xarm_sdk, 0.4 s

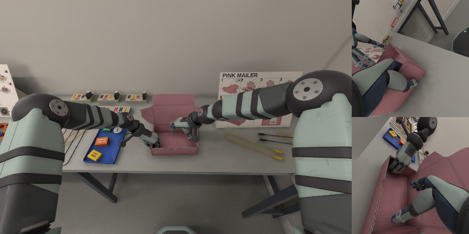R 533 -22 898, 0 0 -100, 52 85 0, 81, tips 13 -11 103, 17 87 105, 3 89 106, -10 90 102. L 507 113 824, -1 -1 -100, 11 99 -1, 4, tips 13 -33 104, 17 -50 104, 3 -49 104, -10 -48 100. Base. Head 0 47. Camera 140 0 1446, 68 0 -74, 0 -100 0
right.set_servo_cartesian([533.0, -22.3, 898.0, 179.8, -0.1, 148.6])
right.set_gripper_position(850)
right.move_thumb(13.1, -10.5, 103.1)
right.move_index(17.3, 87.1, 104.9)
right.move_middle(3.5, 89.1, 105.5)
right.move_ring(-10.4, 89.9, 102.0)
left.set_servo_cartesian([506.9, 113.3, 824.2, -179.7, -0.3, 173.7])
left.set_gripper_position(45)
left.move_thumb(13.1, -33.0, 103.8)
left.move_index(16.8, -50.5, 104.5)
left.move_middle(3.1, -49.3, 104.3)
left.move_ring(-10.2, -47.8, 100.2)
base.move(0.0, 0.0, 0.0)
head.move(-0.1, 47.1)

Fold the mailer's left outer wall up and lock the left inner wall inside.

right.set_servo_cartesian([530.1, -22.0, 899.9, 179.6, 0.1, 148.6])
right.move_thumb(13.2, -9.8, 103.8)
right.move_index(17.9, 88.4, 104.0)
right.move_middle(3.6, 88.7, 105.5)
right.move_ring(-10.3, 89.7, 101.8)
left.set_servo_cartesian([504.4, 114.2, 822.7, -179.8, -0.2, 173.8])
left.set_gripper_position(0)
left.move_thumb(13.3, -45.5, 99.3)
left.move_index(16.7, -40.1, 100.7)
left.move_middle(3.8, -45.5, 102.3)
left.move_ring(-10.0, -46.3, 99.7)
base.move(-0.7, 0.3, 0.0)
